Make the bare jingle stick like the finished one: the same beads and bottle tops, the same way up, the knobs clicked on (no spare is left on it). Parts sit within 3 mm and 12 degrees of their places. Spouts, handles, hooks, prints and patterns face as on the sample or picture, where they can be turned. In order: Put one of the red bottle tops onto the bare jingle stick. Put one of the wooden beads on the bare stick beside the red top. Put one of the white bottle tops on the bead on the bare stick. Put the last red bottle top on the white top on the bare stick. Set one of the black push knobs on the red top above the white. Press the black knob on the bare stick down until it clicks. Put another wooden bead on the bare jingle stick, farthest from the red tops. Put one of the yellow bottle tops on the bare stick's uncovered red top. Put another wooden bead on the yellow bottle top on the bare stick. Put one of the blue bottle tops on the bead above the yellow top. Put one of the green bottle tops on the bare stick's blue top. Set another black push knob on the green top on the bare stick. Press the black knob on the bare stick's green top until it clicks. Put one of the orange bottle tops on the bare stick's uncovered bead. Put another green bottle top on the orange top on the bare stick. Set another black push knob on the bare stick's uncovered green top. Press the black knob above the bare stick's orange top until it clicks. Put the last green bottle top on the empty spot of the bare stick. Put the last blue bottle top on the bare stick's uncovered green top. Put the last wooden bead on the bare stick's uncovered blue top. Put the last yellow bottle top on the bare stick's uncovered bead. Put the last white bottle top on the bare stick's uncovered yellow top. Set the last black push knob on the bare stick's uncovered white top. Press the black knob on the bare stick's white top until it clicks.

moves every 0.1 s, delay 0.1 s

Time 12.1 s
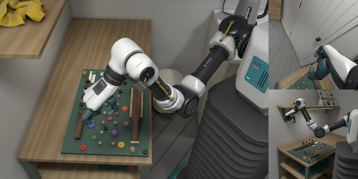C545 R476655373500600500415500447025t516519607i516574607m506544575r491540566l479539560e543667403

hold
R500503502500501500500
R497510505500502500500
R492523511500504500500
R489533515500505500500
R486543518500507500500
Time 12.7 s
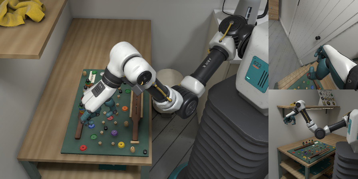C545 R473663376500600500413500451025t516519607i516574607m506544575r491540566l479539560e543673406

R485547520500509500500
R484550520500510500500
R484551520500511501500
R484551520500511501500
R485550520500511501500
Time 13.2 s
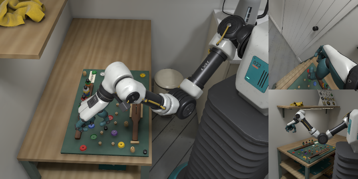C545 R465687386500600499406500465025t516519607i516574607m506544575r491540566l479539560e546687417

R484550520501511500500
R484551520501512500500
R484550520500512500500
R484551520500512501500
R484551520500511501500
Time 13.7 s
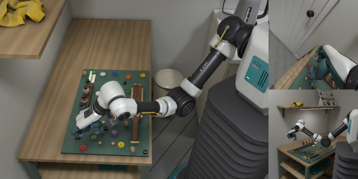C545 R456712396501600500401500484025t516519607i516574607m506544575r491540566l479539560e548695427

R484551520500511501500
R485550520500511500500
R484549520500511501500
R485549520500510501500
R485548519500509501500
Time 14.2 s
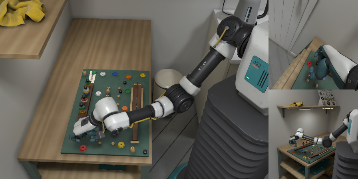C545 R448737405500600500400500501025t516519607i516574607m506544575r491540566l479539560e547697434

R487542517500508500500
R489535514500506500500m500500499
R492524510500504501500
R496515506500503501500
R499506503
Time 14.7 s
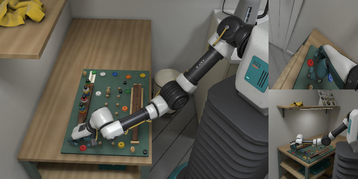C545 R443753411500600500401500510025t516519607i516574607m506544574r491540566l479539560e543694435

hold
hold
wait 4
R501502499
R501506499501500501500
R501510500
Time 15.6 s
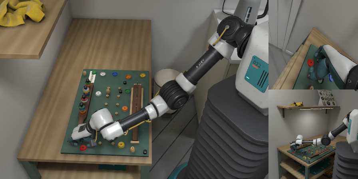C545 R442755412500600500401500511025t516519607i516574607m506544574r491540566l479539560e542693434

R501511500
R501509500500500501500
R501505500
R501502500
R501502500
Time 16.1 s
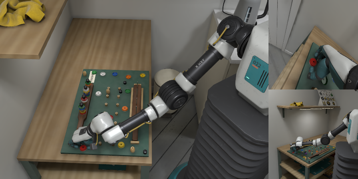C545 R442759412499600501401499511025t516519606i516574607m506544574r491540566l479539560e541692434

hold
hold
hold
Rt501504500i500495500
hold
R502502500
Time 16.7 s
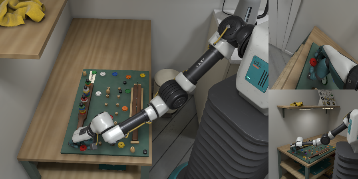C545 R442759412499600500401499511023t516520606i517572607m506544574r491540566l479539560e541691433

Ri501496501
Ri501496501
Rt500499501i500496501
Rt500497500i500495500
Ri500495500
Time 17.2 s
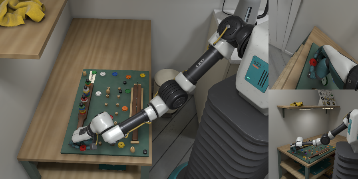C545 R442759412498600500401498511019t516521606i517567608m506543574r491540566l479539560e541692433

Ri501495500
Ri501495501
Ri500495501
Ri500495500
Ri500495500
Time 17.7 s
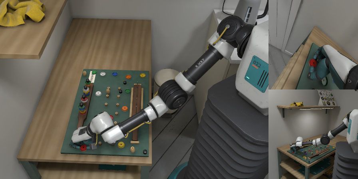C545 R441759412498600500401498511018t516519606i518561608m506543574r491540566l479539560e541692433

Ri500499499
Rt500503500i500497499m500500499r499500498l500501498
Rt500504499i501497498m500500497r500500497l500500497
R504500501t500503500m500500497r500500497
R505496502m500500497r500500497l501500497
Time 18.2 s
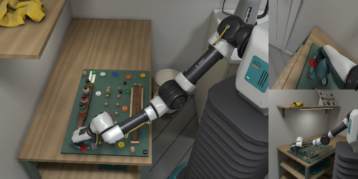C545 R442759412498600500401498511017t517520606i518562608m506543572r490540564l479539557e541692433

R510490506500502500500m500500497r500500497
R519482513500504500500
R529478520500506500500i501495498m500500497r500500497l500501498
R538478527500508500500
R544480531500509499500i500495498m500500497r500501498l500501498
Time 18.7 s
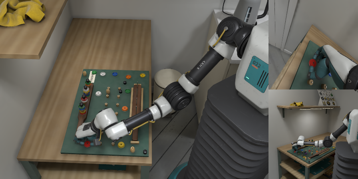C545 R449753417499600500401499517017t517520607i519562608m506543567r490540560l479540554e552702441

R548481534500511499500
R549482535500512499500
R550483536500513500500m500501499r499501499l500501499
R550483536500513499500
R550484536500513499500
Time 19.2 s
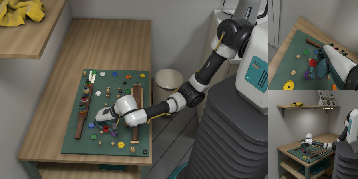C545 R472745433499600500406499535017t517520607i518562608m506544565r490541558l479541552e571712456

R550484536500513499500
R550485537501512499500
R548486535501511499500
R542489531501509499500
R535492525500507499500
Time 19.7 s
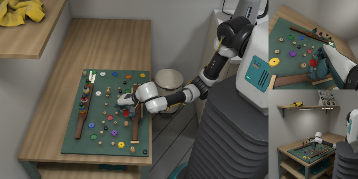C545 R494739450499600500414500552017t517520607i518562608m506544564r490542558l478541552e587714472

R525497518500505499500
R516501511
R507503504
R502503500
hold
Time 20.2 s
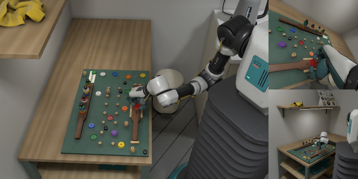C545 R504739457500600500418500557017t517520607i518562608m506544564r490542558l478541552e593713479

R500501499
hold
hold
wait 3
R499499498
hold
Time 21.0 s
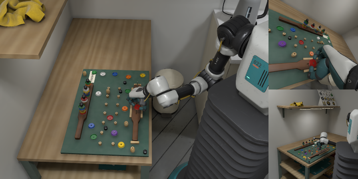C545 R503739457500600500418500557017t517520607i518562608m506544564r490542558l478541552e593713479

hold
Rt499502498i501496499r500501500
hold
R500499499500501500500
hold
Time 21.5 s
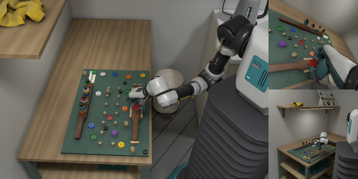C545 R503739457500600500418500557017t516521606i518562609m506544564r490542558l479541552e592713479

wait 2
R499499500
R498499502
R498499502
R499499502
hold
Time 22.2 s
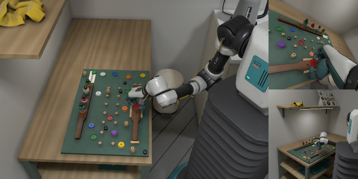C545 R503740458500600500418501557017t516521606i518562609m506544564r490542558l479541552e591712480

hold
hold
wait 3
R500500500
R500501500
R500501501
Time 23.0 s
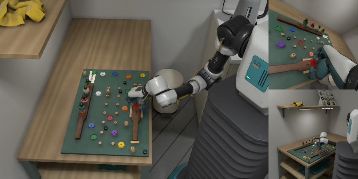C545 R502740459500600500418500557017t516521606i518562609m506544564r490542558l479541552e591712481

R500501501
R500501501
R500501500
R500501499
R500501499
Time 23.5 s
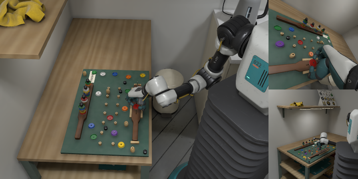C545 R502741459500600500418500557017t516521606i518562609m506544564r490542558l479541552e592712482

R500503499
R500505499
R500509499
R500513498
R500517498t501502499i500495498
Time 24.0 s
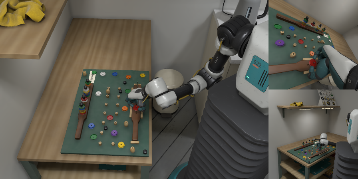C545 R502745459501600500418501557017t516521606i518562609m506544564r490542558l479541552e593712482

R500520499
R501520499
R501517499
R500511499t500503499i501494498
R500505499
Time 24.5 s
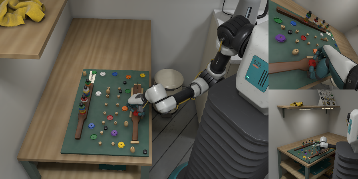C545 R502753459501600500418501557016t517521606i518561609m506545564r490542558l479541552e595713480

hold
hold
Rt500501499i501497499
Rt500499500i500499500
Rt500497500i500502500
Rt498496500i499505499
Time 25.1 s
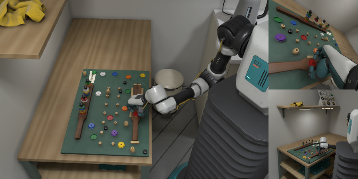C545 R502754459500600500418501557017t517520607i518561609m506545564r490542558l479541552e595713480

R500499499t498493502i498514499m500499502r500500502l500499502
Rt499498500m500499505r500500503l500498503
Rt500503499i499507499m500500506r500498506l501498503
Rt501504499m500500506l501498503
Rm500500505r500500502l501499503
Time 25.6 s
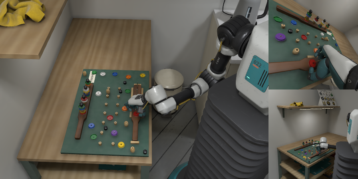C545 R502754459500600500418501557025t516519607i516575608m506544571r490541563l479539556e595713480

Rr500500502l500500502
Ri500499500r500500502l500500502
Rm500500501
R500495499
R498490499l500501501
R491487500500505501500
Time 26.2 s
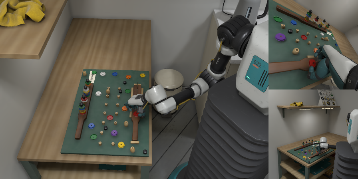C545 R502753459500600500418500557024t517520607i516574607m506543574r490541565l479538559e595713480

R478488502500511500500
R469492500500517500500
R464494496501520500500
R471497487501522500500
R481498477501522500500
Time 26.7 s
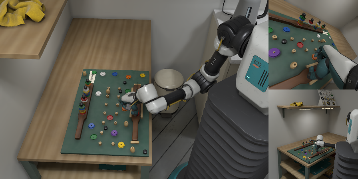C545 R491749459500600500433500574024t517519607i516574607m506543574r490541566l478539559e579713471

R495499469500521500500
R507500465500521500500
R513501469500518500500
R512503477500513500500
R508503487500507500500
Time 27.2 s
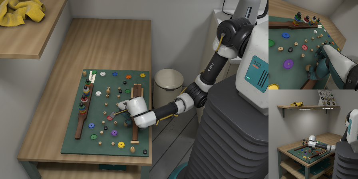C545 R490750446500600500461500592024t517519607i516574607m506543574r490541566l478539559e575713450

hold
hold
hold
hold
hold
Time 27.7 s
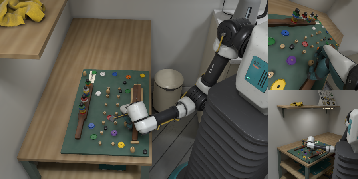C545 R491751444500600500464500593024t517519607i516574607m506543574r490541566l478539559e575713449

hold
R501499500
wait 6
R502502500t500504500i500495500
R502505500
R502508500
R501508499t500501499
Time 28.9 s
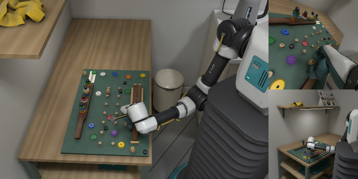C545 R492753444500600500464500593018t517523607i517569608m506543574r490541566l478539559e575713449

R501507499t500504499i500496499m500500498r500500499l501500499
R501505499t500499500i500499500m500500499r500499500l501500500
Rt500502500i500497499m500500499r500500499l500500499
R500500499t501500500i500502500m500500501r500500501l500500501
Rr500500501
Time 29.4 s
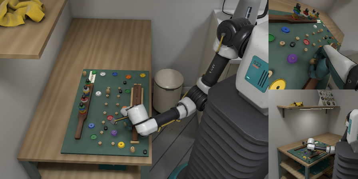C545 R492756444500600500464500593015t517525606i517568607m506543574r490540565l479539559e576713449

Rt500499500i500502501
hold
R501499500
hold
Rt500505500i500495500
hold
R501498499i500495500
Ri501495500
Rt501501500i501495500
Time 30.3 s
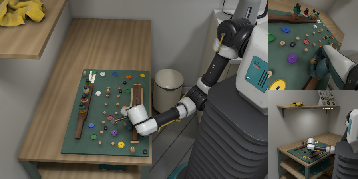C545 R492756444500600500464500593009t517529606i518564608m506543574r490540566l479539560e576713449

Rt500498500i500499499
Rt500501499i500498498m500500499r500500499l500500499
Rt500504498i500496497m500500497r500500497l500500497
R501496500t501505498l501500497
R501492500t501506498i501494498m500500497r500500497
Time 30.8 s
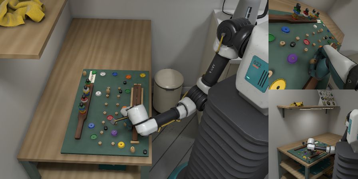C545 R492756444500600500464500593008t517530606i518562607m506543572r490540564l479539558e576713449

R502482502500498500500t500505498m500500497r500500497l501501498
R503470506500495500500i501493498m500500497l500500498
R508462516501492500500m500500497r500500497l500500498
R513461530501490501500m500500497l500500498
R519468543500488500500m500500497r500501497l500501498
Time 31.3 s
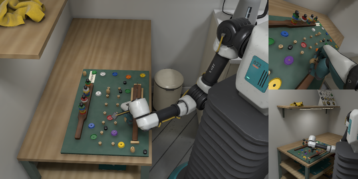C545 R493745448500600500458500591007t518531606i518562608m506544567r490540560l479540555e578714456

R522476552500487500500
R522484551500488500500m500501498r500501498l500501498
R520489545500490500500
R515492534500493500500
R511494523501495500500m500501499r499501499l500501499
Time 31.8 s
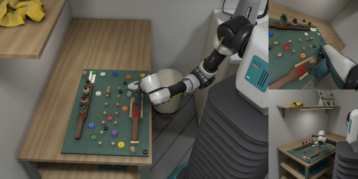C545 R503736470499600500442500581007t518531606i518562608m506544564r490541557l478541552e585708492

R506496512
R503497504
R500499500500500499500
R500499499
hold
